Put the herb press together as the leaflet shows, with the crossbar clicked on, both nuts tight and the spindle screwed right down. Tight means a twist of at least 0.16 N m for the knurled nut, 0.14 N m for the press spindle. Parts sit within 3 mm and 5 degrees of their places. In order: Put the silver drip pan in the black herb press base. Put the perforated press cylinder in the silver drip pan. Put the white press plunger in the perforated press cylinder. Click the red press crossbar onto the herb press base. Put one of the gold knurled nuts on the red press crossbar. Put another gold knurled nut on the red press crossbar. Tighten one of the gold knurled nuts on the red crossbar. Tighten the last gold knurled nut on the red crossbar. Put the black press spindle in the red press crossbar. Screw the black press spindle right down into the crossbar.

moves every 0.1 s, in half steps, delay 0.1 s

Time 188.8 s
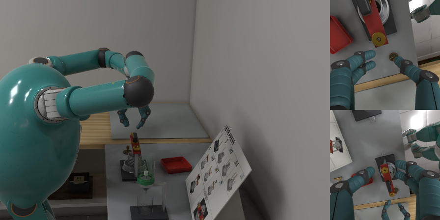C519 R480647638501600500400501507038t500472645i512527647m488527647e486595564 L476671700500600500402500521034t500526646i512475647m488475646e437614764

L504504475500464500500
L503504476500462500500
L504504478500462497500
L503510480500464497500e510496486
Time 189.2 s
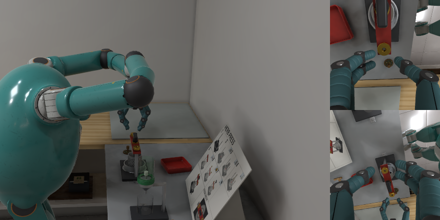C519 R480647638500600500400500507038t500472645i512527647m488527647e486595564 L477672695499600500400499492034t500526646i512475647m488475646e441614760

L501516487500466500500
L501522494498468501500
L500524497500474500500
L500514500500486500500
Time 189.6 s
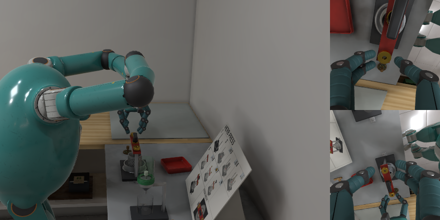C519 R480647638501600500400501507038t500472645i512527647m488527647e486595564 L477675692500600500406500466034t500526646i512475647m488475646e442615758

L498504501
hold
L500500500
Lt500495500i500504500m500504500
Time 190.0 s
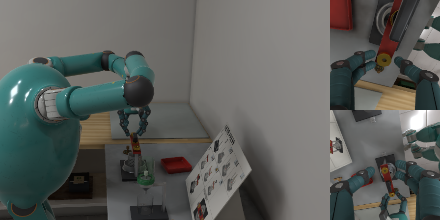C519 R480647638501600500400501507038t500472645i512527647m488527647e486595564 L477677692500600500408500460034t500526646i512475647m488475646e442616758

L500500500500502500500t500489500i500512500m500512500
L500500500500504500500t500492500i500508500m500508500
L500500500500506500500t500493498i500505499m500505499
Lt500486493i500509496m500509496
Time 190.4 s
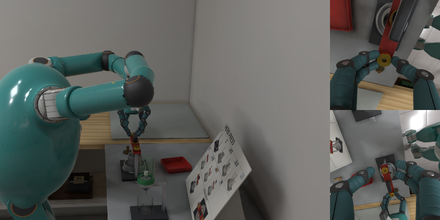C519 R480647638501600500400501507038t500472645i512527647m488527647e486595564 L477677692500600500408500462021t500520646i512482647m488481647e442616758

L500500500500504500500t500477488i500516493m500516493
L501500502500510500500t500477488i500517493m500517493
L501498502500530500500t500476489i500518493m500519493
L501498502500552500500m500518493
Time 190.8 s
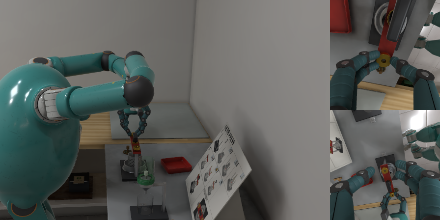C519 R480647638501600500400501507038t500472645i512527647m488527647e486595564 L477678692500600500405500469018t500517644i512483646m488482646e442616758

L501498502500562500500
L502498499500560500500m500515494
L500498497500538500500i500520492m500513495
hold
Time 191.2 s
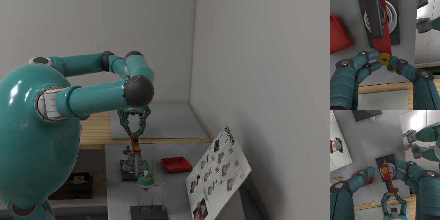C519 R480647638501600500400501507038t500472645i512527647m488527647e486595564 L477678693500600501400500510016t500517644i512482646m488486645e442616758

hold
L502498496498522501500
L502498496498538501500
L502498496499526498500
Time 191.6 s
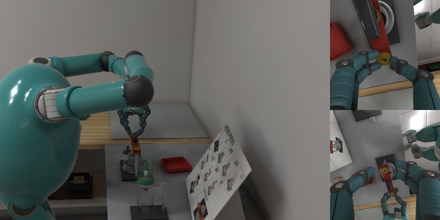C519 R480647638501600500400501507038t500472645i512527647m488527647e486595564 L477677693500600500403500525016t500517645i512482646m488487645e442617758

L501498494499510498500
hold
L501498494
Lt500482493i500516494m500508497
Lt500494498i500506498m500503499
Lt500501500i500499500m500499500
Lt500502500i500498500m500498500
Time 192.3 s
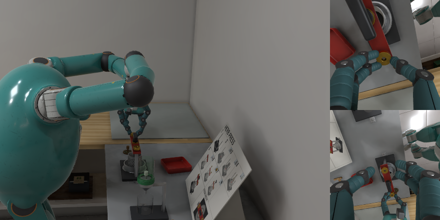C519 R480647638501600500400501507038t500472645i512527647m488527647e486595564 L477677693500600500404500529017t500518645i512481646m488487645e442617759

Lt500502500i500497500m500496500
Lt500503500i500496500m500496500
Lt500509500i500493500m500488501
Lt500510500m500486501
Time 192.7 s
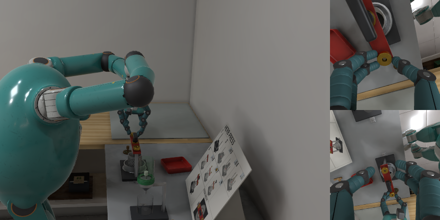C519 R480647638500600500400501507038t500472645i512527647m488527647e486595564 L477677693500600500405500530025t500522645i512477647m488482646e442617758

Lt500506500m500489501
Lm500496500
hold
Lm500501500
Lm500501500
hold
L500498500
L500484500
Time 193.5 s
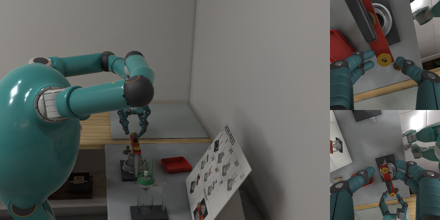C519 R480647638500600500400501507038t500472645i512527647m488527647e486595564 L477677692500600500405500530040t500530645i512472647m488472646e442617758

L501468504
L496456522
L491450543
L490448559
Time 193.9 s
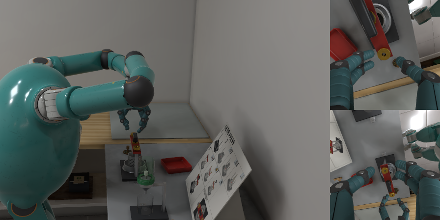C519 R480647638500600500400500507038t500472645i512527647m488527647e486595564 L477671694500600500405500530040t500530645i512472647m488472646e441613760

L487452565
L490460556
L493470542
L498482521
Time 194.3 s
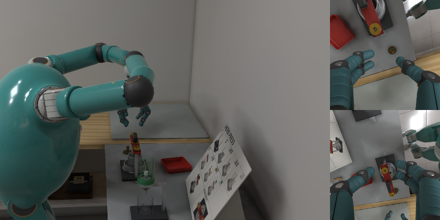C519 R480647638501600500400501507038t500472645i512527647m488527647e486595564 L475661707501600500405501530040t500530645i512472647m488472646e432608769

hold
L500500500
hold
hold
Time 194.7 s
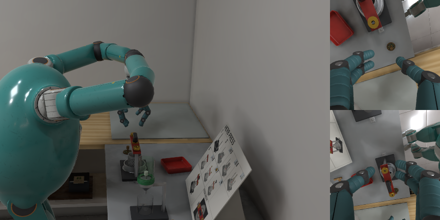C519 R480647638500600500400500507038t500472645i512527647m488527647e486595564 L474658710500600500405500530040t500530645i512472647m488472646e430607770

hold
hold
hold
hold
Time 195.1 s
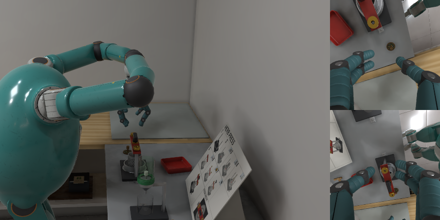C519 R480647638501600500400501507038t500472645i512527647m488527647e486595564 L474658710500600500405500530040t500530645i512472647m488472646e430607770

hold
hold
hold
hold
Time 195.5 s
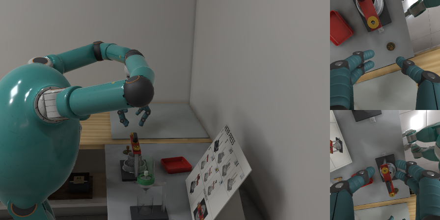C519 R480647638501600500400501507038t500472645i512527647m488527647e486595564 L474658710500600500405500530040t500529645i512472647m488472646e430607770

done
